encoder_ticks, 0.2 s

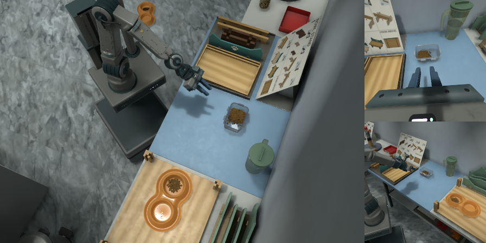R joints -124 5 -91 131 -66 -1 -109, 473 278 178, 66 38 -64, 51 -86 1, 23. Torso joints 392. Base. Camera 1022 -194 1502, -34 20 -92, 57 82 -4
638,2110,1015,3535,1296,2036,813,23,392,0,0,2048

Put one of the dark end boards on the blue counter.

608,2162,1074,3521,1340,2073,865,23,392,0,0,2048
